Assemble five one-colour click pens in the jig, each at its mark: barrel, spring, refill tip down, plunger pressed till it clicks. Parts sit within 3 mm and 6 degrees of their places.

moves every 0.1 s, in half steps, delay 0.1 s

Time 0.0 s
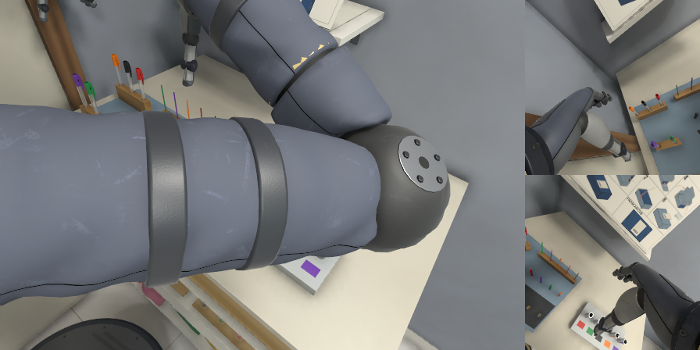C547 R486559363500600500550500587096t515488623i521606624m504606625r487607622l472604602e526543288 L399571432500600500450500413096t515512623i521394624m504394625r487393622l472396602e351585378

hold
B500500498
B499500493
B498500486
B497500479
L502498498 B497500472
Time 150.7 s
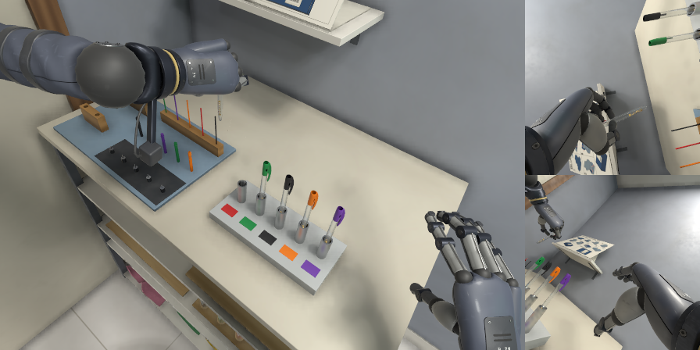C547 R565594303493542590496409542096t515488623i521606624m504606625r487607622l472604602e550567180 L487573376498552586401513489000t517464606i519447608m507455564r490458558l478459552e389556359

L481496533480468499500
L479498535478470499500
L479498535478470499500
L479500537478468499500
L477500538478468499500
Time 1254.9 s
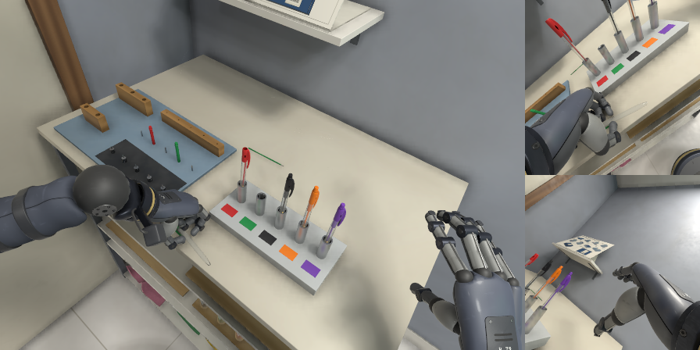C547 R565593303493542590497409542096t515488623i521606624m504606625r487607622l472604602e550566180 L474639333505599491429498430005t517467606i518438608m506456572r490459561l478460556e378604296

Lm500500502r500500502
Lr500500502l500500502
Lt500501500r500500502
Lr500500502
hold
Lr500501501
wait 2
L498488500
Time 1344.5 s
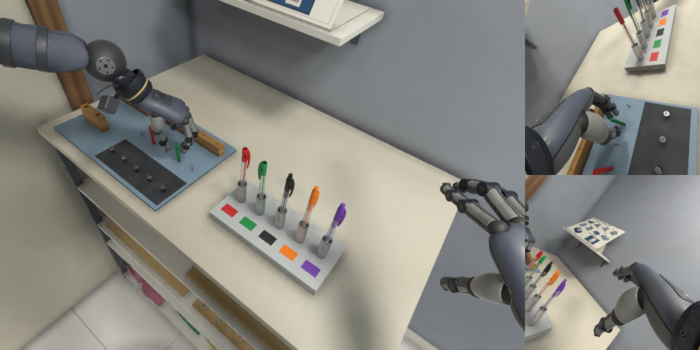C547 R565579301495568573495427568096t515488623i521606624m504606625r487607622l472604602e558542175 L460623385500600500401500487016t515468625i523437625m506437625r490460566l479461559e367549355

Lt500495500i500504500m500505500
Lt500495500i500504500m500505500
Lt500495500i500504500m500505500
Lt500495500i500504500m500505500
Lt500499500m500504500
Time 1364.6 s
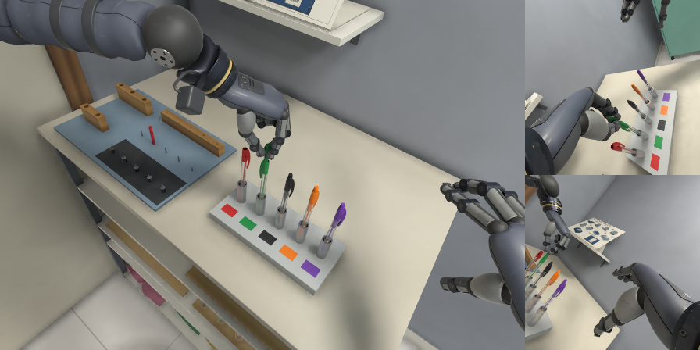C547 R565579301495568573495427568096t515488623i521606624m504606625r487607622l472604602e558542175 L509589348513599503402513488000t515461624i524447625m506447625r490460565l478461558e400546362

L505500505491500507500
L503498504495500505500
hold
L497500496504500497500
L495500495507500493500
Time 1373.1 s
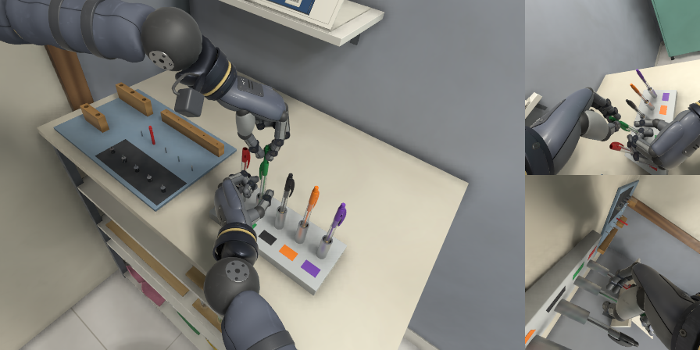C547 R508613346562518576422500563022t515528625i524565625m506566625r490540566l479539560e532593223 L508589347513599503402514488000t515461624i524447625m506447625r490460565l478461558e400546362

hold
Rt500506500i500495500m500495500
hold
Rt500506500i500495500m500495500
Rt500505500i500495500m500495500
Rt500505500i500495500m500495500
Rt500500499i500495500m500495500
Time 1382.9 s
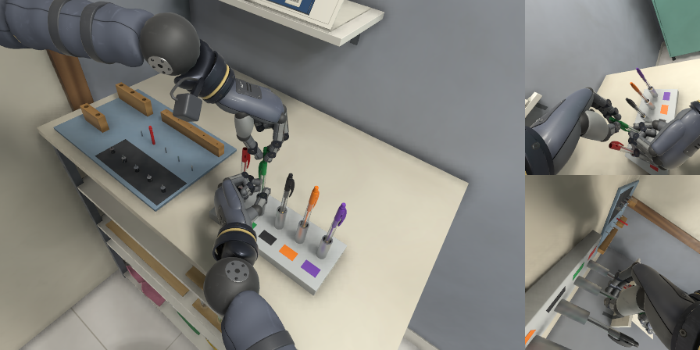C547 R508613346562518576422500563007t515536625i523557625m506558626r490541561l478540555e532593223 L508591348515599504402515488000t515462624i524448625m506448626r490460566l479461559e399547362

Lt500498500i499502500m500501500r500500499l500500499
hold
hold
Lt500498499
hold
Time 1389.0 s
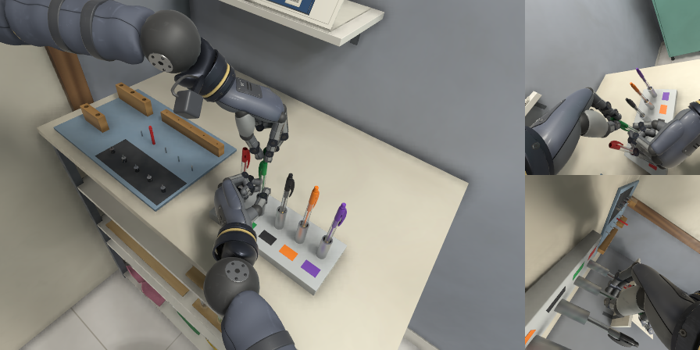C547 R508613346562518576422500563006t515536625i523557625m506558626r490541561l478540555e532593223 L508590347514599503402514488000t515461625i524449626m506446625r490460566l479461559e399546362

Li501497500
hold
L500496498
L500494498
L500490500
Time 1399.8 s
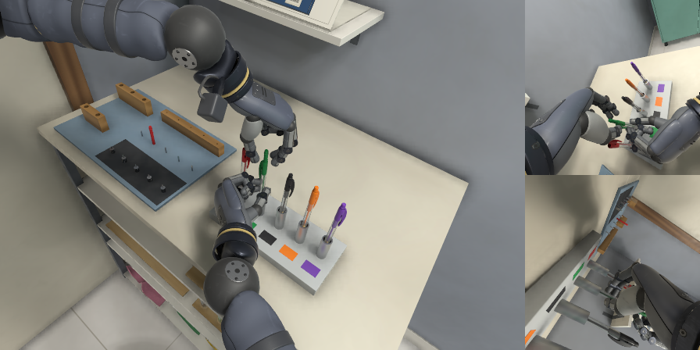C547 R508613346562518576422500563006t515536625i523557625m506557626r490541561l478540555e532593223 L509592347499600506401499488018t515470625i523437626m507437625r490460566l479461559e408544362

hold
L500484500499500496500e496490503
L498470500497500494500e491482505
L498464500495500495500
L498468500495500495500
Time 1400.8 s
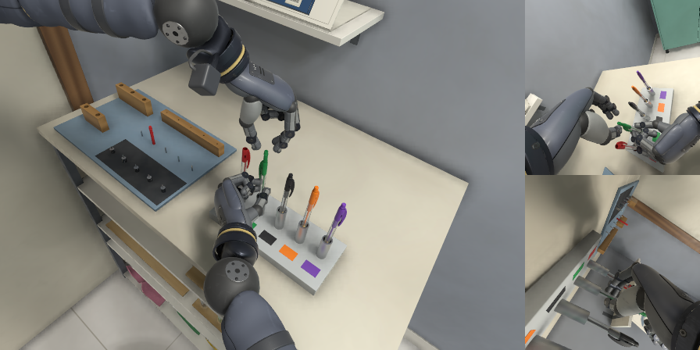C547 R508613346562518576422500563006t515536624i523557625m506557626r490541561l478540555e532593223 L509584347503600503401503488018t515470625i523437626m507437625r490460566l479461559e406541363

L496518503
L496524503
L498522502
hold
L500504500
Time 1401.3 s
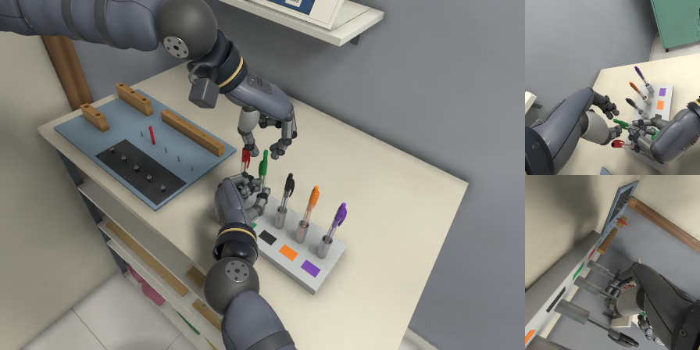C547 R508613346562518576422500563006t515536624i523557625m506557626r490541561l478540555e532593223 L508589347503600503401503488018t515470625i523437626m507437625r490460566l479461559e405543363

hold
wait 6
L500498498
hold
L500498500
hold
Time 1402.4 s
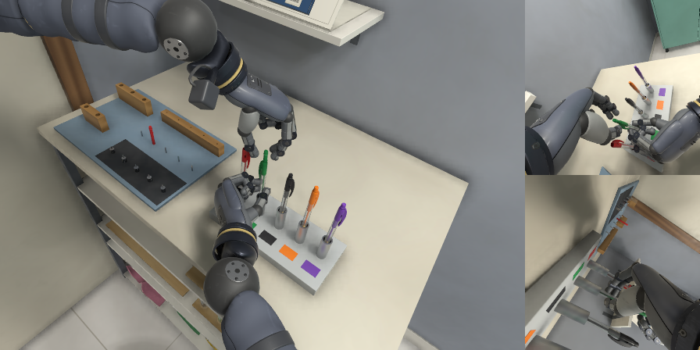C547 R508613346562518576422500563006t515536624i523557625m506557626r490541561l478540555e532593223 L508589347503600503401503488018t515470625i523437626m507437625r490460566l479461559e405543363

hold
Lt500494500i500506500m500505500
hold
Lt500494500i500506500m500505500
Lt500494500i500506500m500505500
Lt500495500i500506500m500505500
Lt500494500i500506500m500505500
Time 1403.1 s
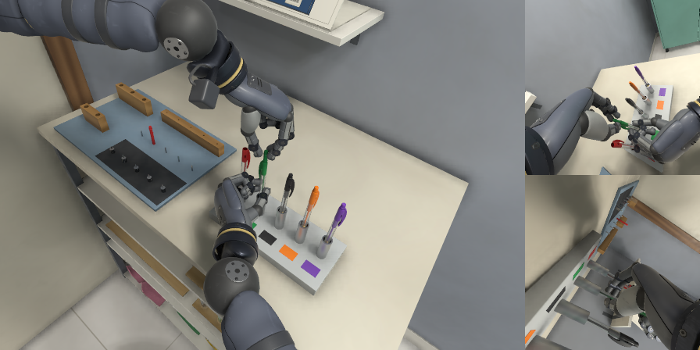C547 R508613346562518576422500563006t515536624i523557625m506557626r490541561l478540555e532593223 L508589347503600503401503488004t515463625i524444626m507443625r490460566l479461559e405543363

Lt500497499i500503499m499501499
Lr500500499
Li500499499l500500499
hold
hold
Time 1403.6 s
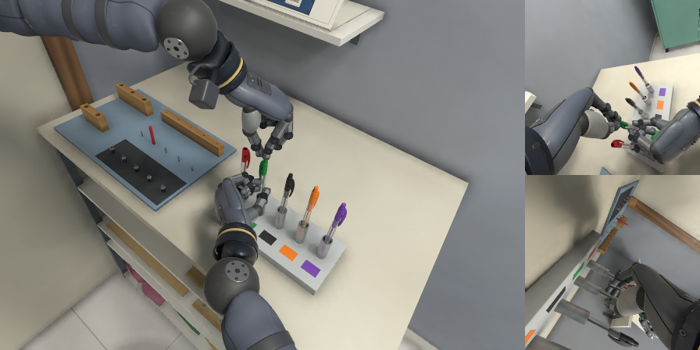C547 R508613346562518576422500563006t515536624i523557625m506557626r490541561l478540555e532593223 L508589347503600503401503488000t515460624i523452625m506445625r490460565l479461559e405543363

L500502498r500499499
L498504498
L498506498i501497500
L500506498
L500506498
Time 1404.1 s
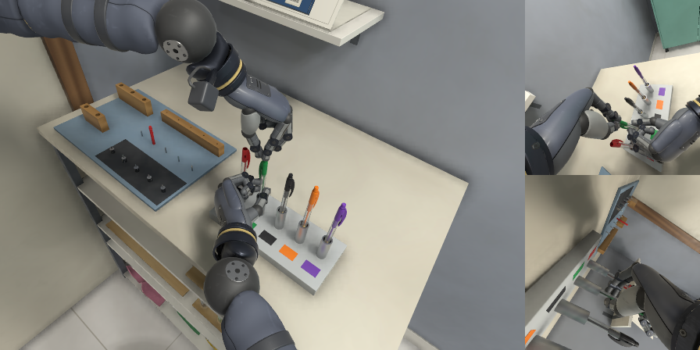C547 R508613346562518576422500563006t515536624i523557625m506557626r490541561l478540555e532593223 L508590347503600503401503488000t515460624i523452625m506445625r490459564l479461558e405544363

L500506500
hold
hold
hold
L500502500
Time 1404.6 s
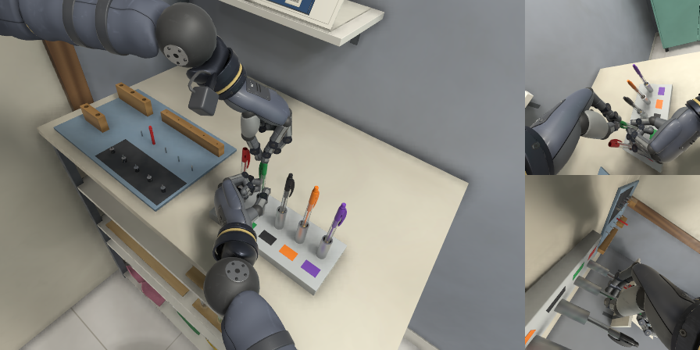C547 R508613346562518576422500563006t515536624i523557625m506557626r490541561l478540555e532593223 L508591347503600503401503488000t514460624i523452625m506445625r491459564l479461558e404544363

L500504500
L500506500
L500506500
L500506500
L500504498
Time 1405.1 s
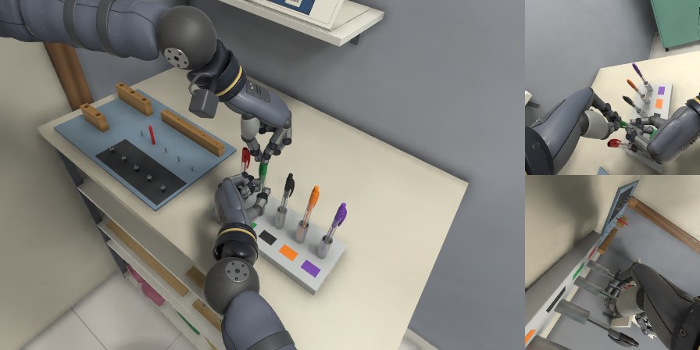C547 R508613346562518576422500563006t515536624i523557625m506557626r490541561l478540555e532593223 L508592347503600503401503488000t514460624i523452625m506445625r491459564l479461558e404545362

hold
L500502500
hold
L500500500
hold
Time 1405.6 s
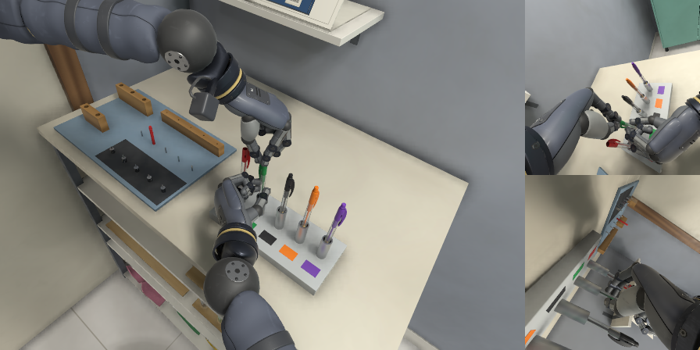C547 R508613346562518576422500563006t515536624i523557625m506557626r490541561l478540555e532593223 L508593347503600503401503488000t514460624i523453625m506445625r491459564l479461558e404545362

hold
Lt500499500i500498501
Lt499500500i500499500m500501500
Lt500502500i500499500m500498500
Lt500503500i500497501m500497500
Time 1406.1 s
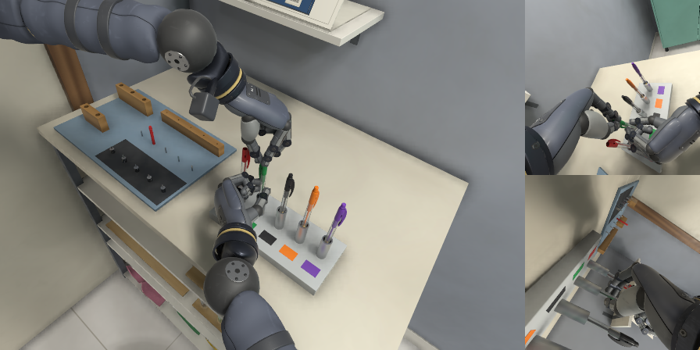C547 R508613346562518576422500563006t515536624i523557625m506557626r490541561l478540555e532593223 L508593347503600503401503488000t514460625i523452625m506444625r491459564l479461558e404545362

Lt500504500i500496501m500495500
Lt501508500i501488500m500492500
Li500491499m500493500r500500501l500500501
Li500490500m500497500
Lm500501500r500500501
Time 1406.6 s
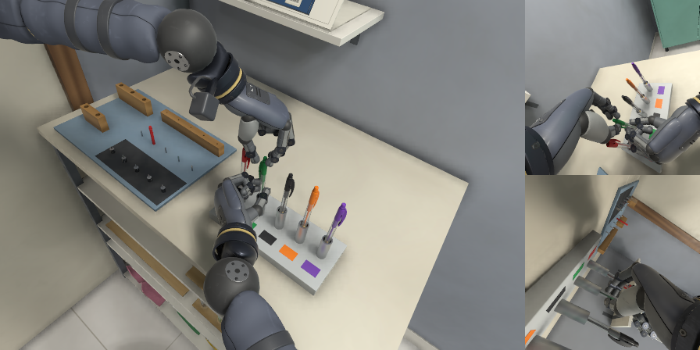C547 R508613346562518576422500563006t515536624i523557625m506557626r490541561l478540555e532593223 L508593347503600503401503488014t514468624i523442625m506436625r491459564l479461559e404545362

Li501497500
hold
Lr500500501
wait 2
L500492500498498500500
L500482500
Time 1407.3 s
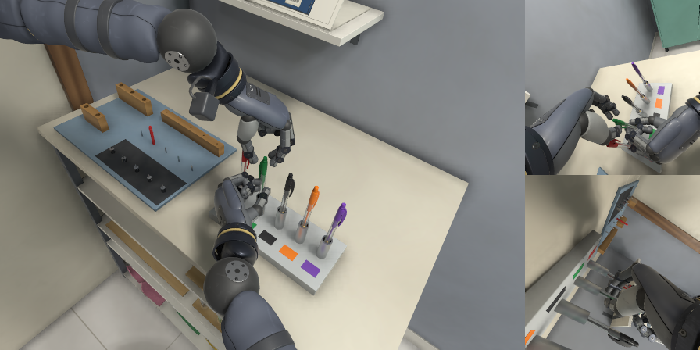C547 R508613346562518576422500563006t515536624i523557625m506557626r490541561l478540555e532593223 L508593347503600503401503488018t515470624i524437625m506437625r491459566l479461559e404545362

L500472500
L500466498
L500470498
L500478500
L500488500
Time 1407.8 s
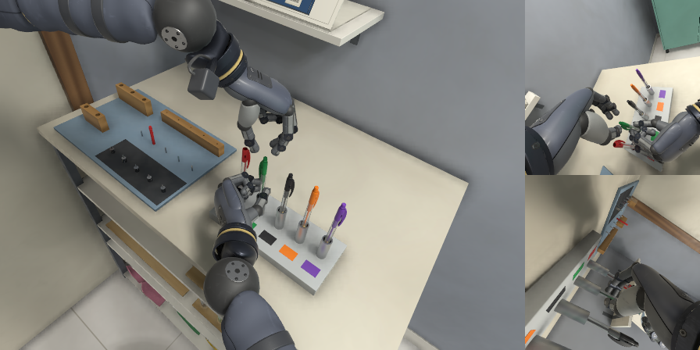C547 R508613346562518576422500563006t515536624i523557625m506557626r490541561l478540555e532593223 L508586347503600502401503487018t515470624i524437625m506437625r491459566l479461559e405542363

hold
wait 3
R500502500t501503499m500498499
Rt500501500i500499500m500499500
Rt500499500i500501500m500501500
Rt500498500i500502500m500502500
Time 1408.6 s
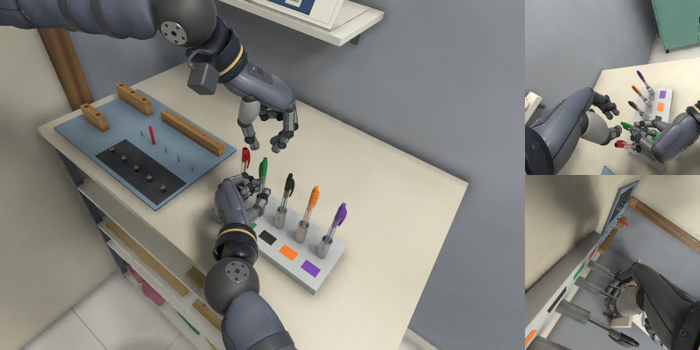C547 R508613346562518576422500563007t515535625i523557625m507557626r490541561l478540555e532594223 L508584347503600502401503487018t515470624i524437625m506437625r491459566l479461559e405542363

Rt500497500i500504500m500504500
Rt500496500i500505500m500505500
Rt500495500i500506500m500506500r500500502l500500502
Rl501499503
hold
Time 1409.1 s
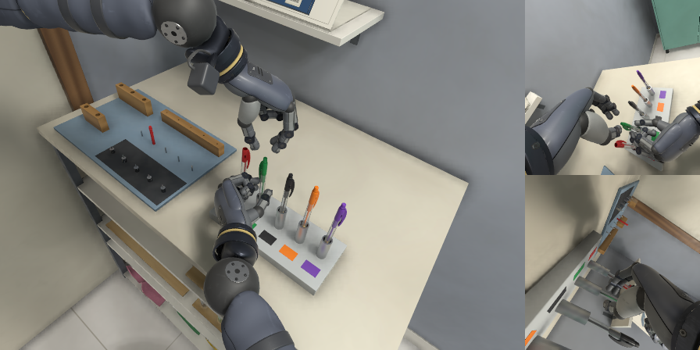C547 R508613346562518576422500563018t515530625i523563625m507563626r490541561l478540555e532594223 L508585347503600502401503487018t515470624i524437625m506437625r491459566l479461559e405542363

Rr499500502l500499502
Rl500500502
Rr500500502
hold
Rr500499501
Rr500499501
R500498498
R492496487
R482492476
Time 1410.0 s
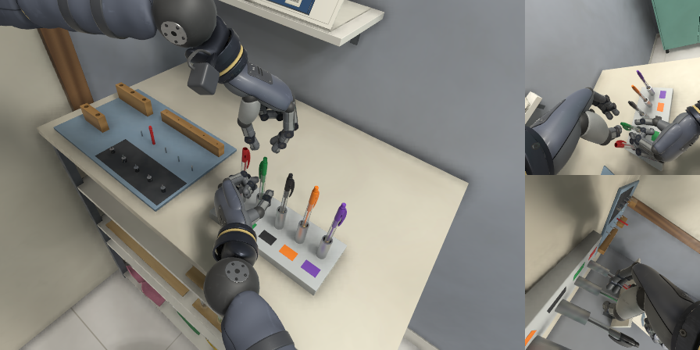C547 R508613346562518576422500563022t515528625i523565625m507566626r490540566l479539560e532594223 L508585347503600502401503487018t515470624i524437625m506437625r491459566l479461559e405542363

R472490464 L500500500
R470486458
R469486454502498498500e502500471
R473484451
R488480449498498502500
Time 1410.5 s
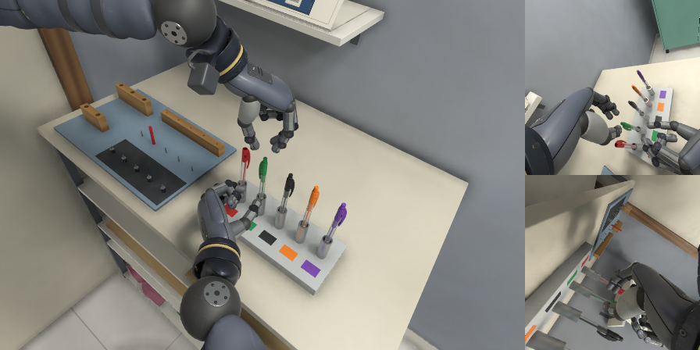C547 R501610337562517577422500563022t515528625i523565625m507566626r490540566l479539560e532594217 L508585347503600502401503487018t515470624i524437625m506437625r491459566l479461559e405542363

R510474444493496505500
R537466438489490506500
R559460431487488508500
R570456427487488510500
R572456425485488510500
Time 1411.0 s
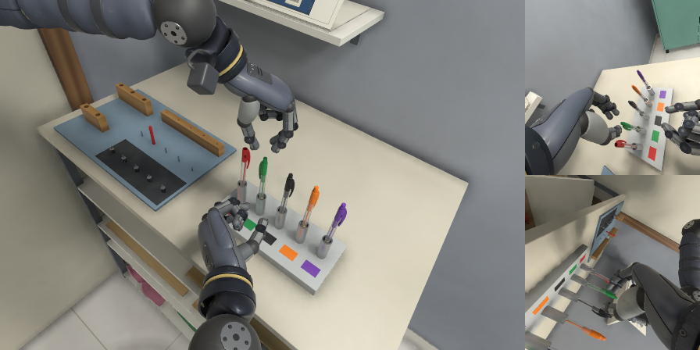C547 R506603321556525579418501557022t515528625i523566625m507566626r490540566l479539560e544583204 L508585347503600502401503487018t515470624i524437625m506437625r491459566l479461559e405542363

R572456427485488510500
R571456431485488510500
R567460448488492516500
R562468467493498523500
R550478483496504529500
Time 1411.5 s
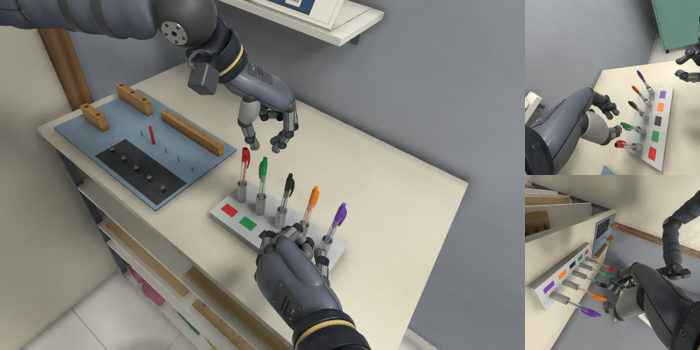C547 R524592302544541580413498548022t515528625i523566625m507566626r490540566l479539560e559552184 L508585347503600502401503487018t515470624i524437625m506437625r491459566l479461559e405542363

R541484492499510533500
R538484496501512536500
R538486498501512536500
R538486500501512534500
R539486504501512534500
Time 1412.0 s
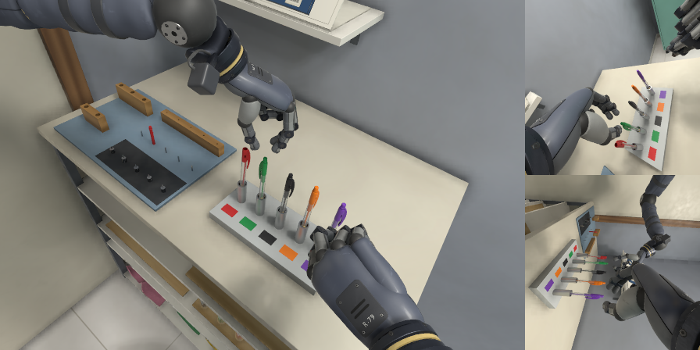C547 R535588299534554577421473555022t515528625i523566625m507566626r490540566l479539560e558545176 L508585347503600502401503487018t515470624i524437625m506437625r491459566l479461559e405542363

R539486504501512536500
R539486504501512536500
R539488504499510535500
R539488502499510535500
R541486502501512534500
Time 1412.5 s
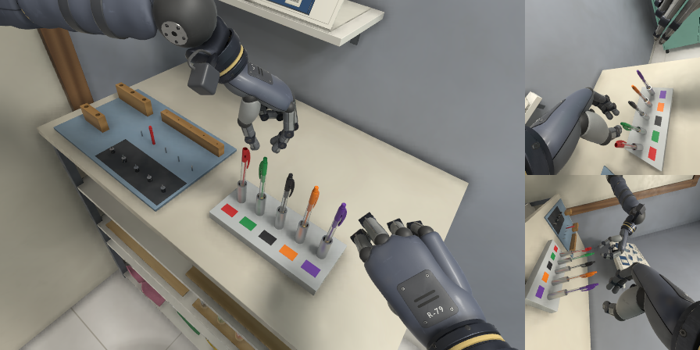C547 R545585300523563574440449562022t515528625i523566625m507566626r490540566l479539560e557544174 L508585347503600502401503487018t515470624i524437625m506437625r491459566l479461559e405542363

R539488502501512534500
R539486504501512534500
R539488504501512536500
R541488504501512536500
R539488502501510534500
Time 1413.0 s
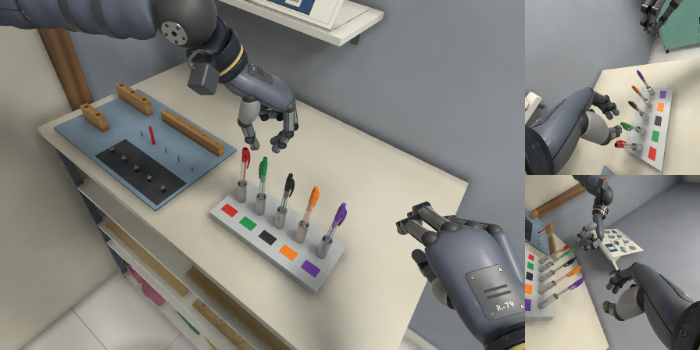C547 R556581301509568573467433566022t515528625i523566625m507566626r490540566l479539560e557543174 L508585347503600502401503487018t515470624i524437625m506437625r491459566l479461559e405542363

R537488503500510530500
R531490502500510528500
R522492501499508520500
R516496502500504514500
R508498501
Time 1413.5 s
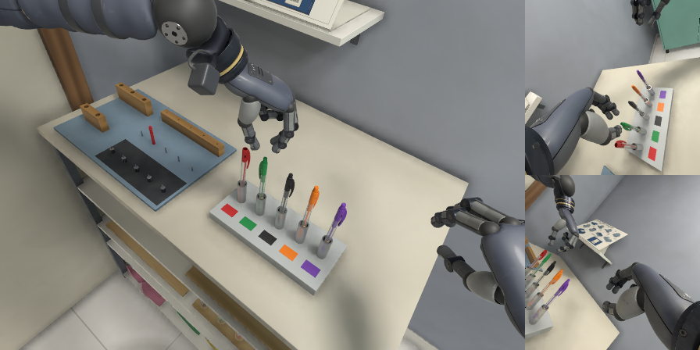C547 R564578301496568573493427568022t515528625i523566625m507566626r490540566l479539560e558542175 L508585347503600502401503487018t515470624i524437625m506437625r491459566l479461559e405542363

hold
hold
L491502507
L478504515
L462512530
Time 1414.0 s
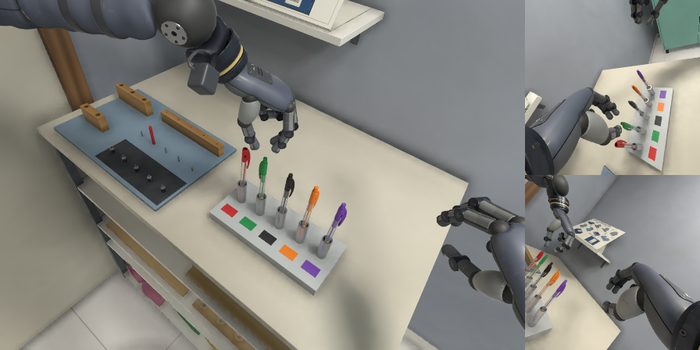C547 R565578301495568573494427568022t515528625i523565625m507566626r490540566l479539560e558542175 L508585348503600502401503487018t515470624i524437625m506437625r491459566l479461559e404542363

L448522542e441498501
L433530552498500502500e429496498
L424534558
L422536560
L422536560
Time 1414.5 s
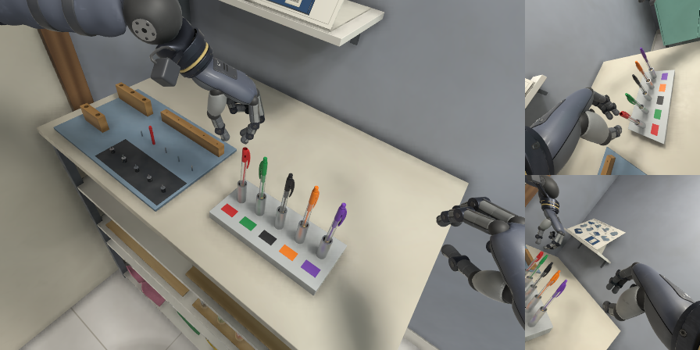C547 R565578301495568573494427568022t515528625i523566625m507566626r490540566l479539560e558542175 L493591359502600501401502487018t515470624i524437625m506437625r491459566l479461559e388542363

L424536560
L424536560498500502500
L424534562
L424534562
L422536560e457492484
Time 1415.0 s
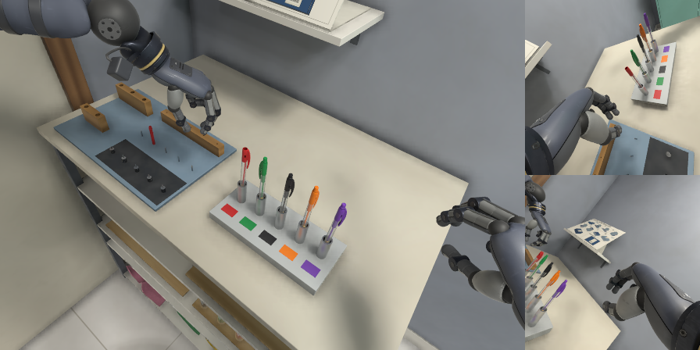C547 R565578301495568573494427568022t515528625i523566625m507566626r490540566l479539560e558542175 L473600375501600501401501487018t515470624i524437625m506437625r491459566l479461559e371542359

L422536560
L422536560500500502500
L424536560
L431532555
L440528547
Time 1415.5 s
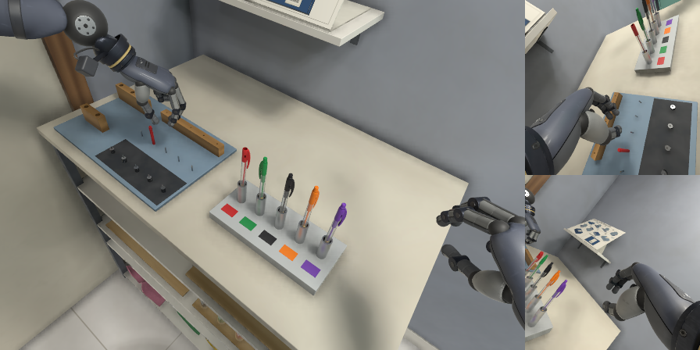C547 R565578301495568573494427568022t515528625i523565625m507566626r490540566l479539560e558542175 L452610392500600500401501487018t515470624i524437625m506437625r491459566l479461559e361541354

L459520534
L473512522
L487504510
L494502503498500502500
hold
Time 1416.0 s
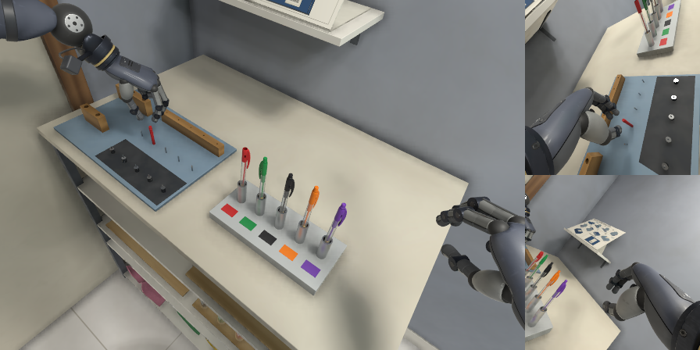C547 R565578301495568573494427568022t515528625i523566625m507566626r490540566l479539560e558542175 L442615400501600500401501487018t515470624i524437625m506437625r491459566l479461559e358543353

L500500500500500500500
hold
hold
L503506493
L504516487
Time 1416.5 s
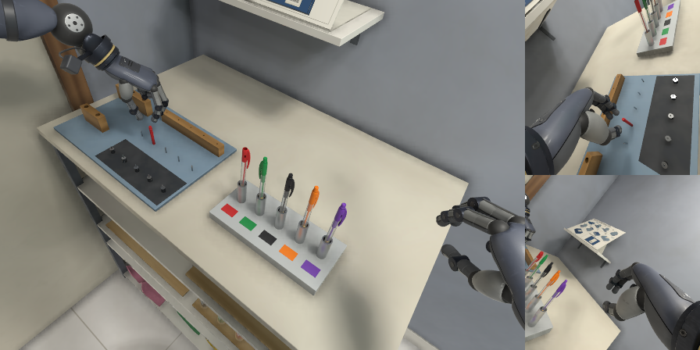C547 R565578301495568573494427568022t515528625i523565625m507566626r490540566l479539560e558542175 L442615400500600500401500487018t515470624i524437625m506437625r491459566l479461559e359543353

L504528487
L503534492
L501532496
L500524498
L500512500
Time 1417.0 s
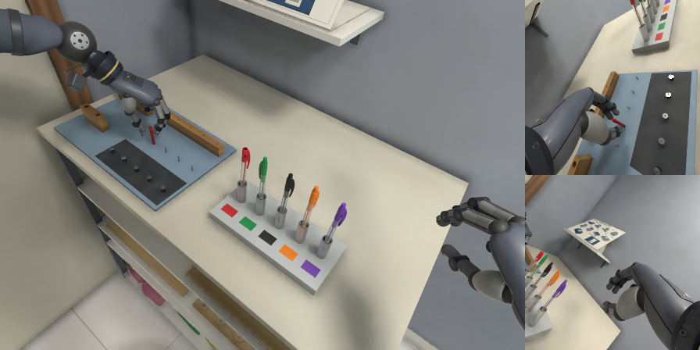C547 R565578301495568573494427568022t515528625i523566625m507566626r490540566l479539560e558542175 L442622398500600500401500487018t515470624i524437625m506437625r491459566l479461559e360545353

hold
hold
Lt500495500i500503500m500504500
Li500504500
Lt500495500i500504500m500504500
Lt500495500i500504500m500504500
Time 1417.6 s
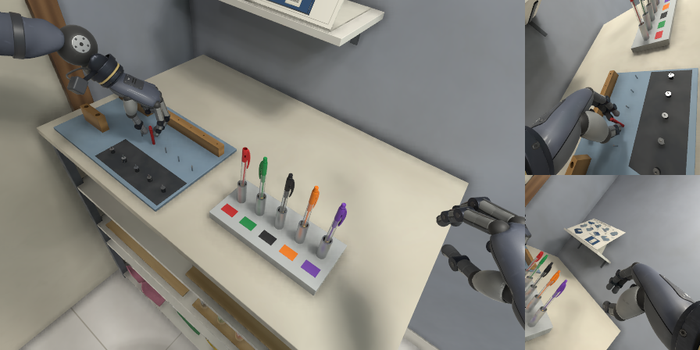C547 R565578301495568573494427568022t515528625i523566625m507566626r490540566l479539560e558542175 L442623398500600500401500487010t515466625i524440625m506440625r491459566l479461559e360546353

Lt500495500i500504500m501504500
Lt500495500i500504500m501505500
Lt500495500i500505500m500505500
Lt500500499i500505500m500499500
Lt500496499i499500500m500502499
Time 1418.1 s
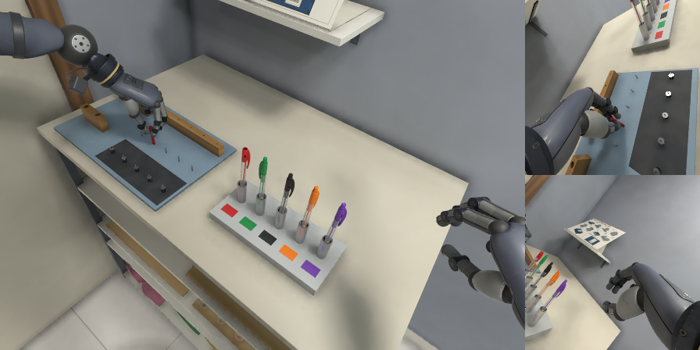C547 R565578301495568573494427568022t515528625i523566625m507566626r490540566l479539560e558542175 L442623398500600500401500487000t515461625i524446625m507445626r491459566l479461559e360546353

Lr500500499
Ll500500499
Lt500497499
Li500501499m499501499r499500499
hold
hold
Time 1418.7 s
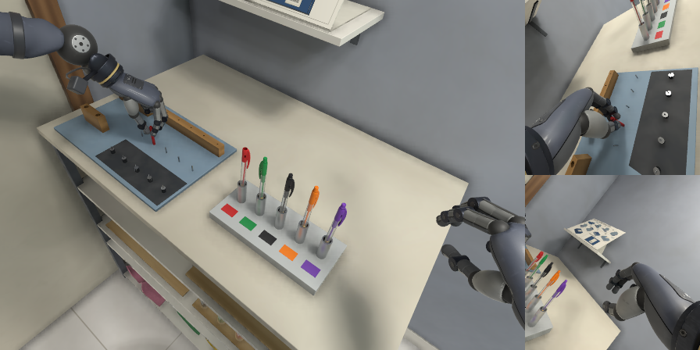C547 R565578301495568573494427568022t515528625i523566625m507566626r490540566l479539560e558542175 L442623398500600500401500487000t515460625i523446625m507445626r490459565l478461559e360546353

L500484500e496486503
L502468498
L514450488
L534440473
L556438457
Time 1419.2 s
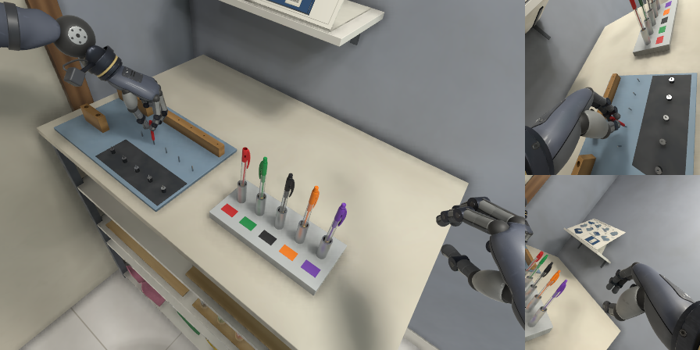C547 R565578301495568573494427568022t515528625i523565625m507566626r490540566l479539560e558542175 L444617397500600500401500487000t515459624i523446625m506445625r490460565l478461558e359543353

L571444447
L580446442502502498500
L582446439
L580446440e539490520
L578446440
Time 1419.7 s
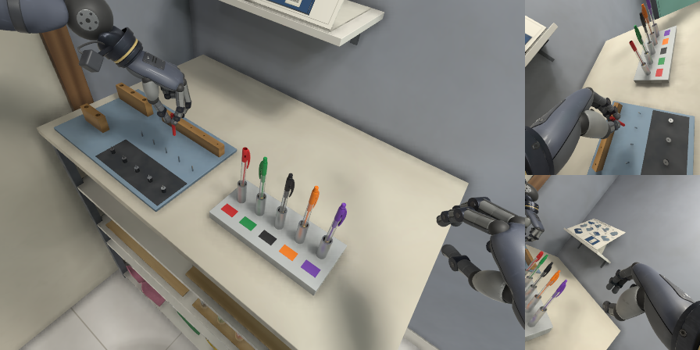C547 R565578301495568573494427568022t515528625i523565625m507566626r490540566l479539560e558542175 L464601381501600501401501488000t515459624i523446625m506445625r490460565l478461558e366540357

L578446440500500498500
L580446440
L580446442
L578446442502500498500
L573454445e571486516
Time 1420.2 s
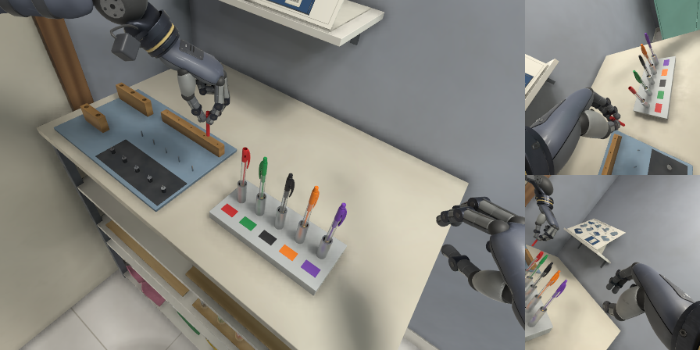C547 R565578301495568573494427568022t515528625i523566625m507566626r490540566l479539560e558542175 L483587367502600501401502488000t515459624i523446625m506445625r490460565l478461558e379539362

L565466450
L549484462
L533498475
L516504487
hold
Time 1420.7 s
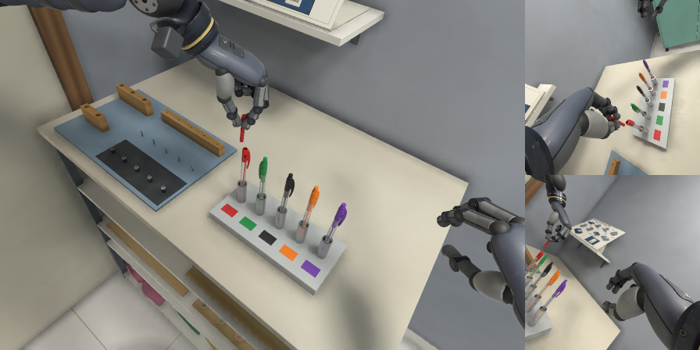C547 R565578301495568573494427568022t515528625i523565625m507566626r490540566l479539560e558542175 L498580355502600502401503488000t515459624i523446625m506445625r490460565l478461558e394537364

hold
hold
L495506505490500489500
L494514511481500481500
L492518511484500486500
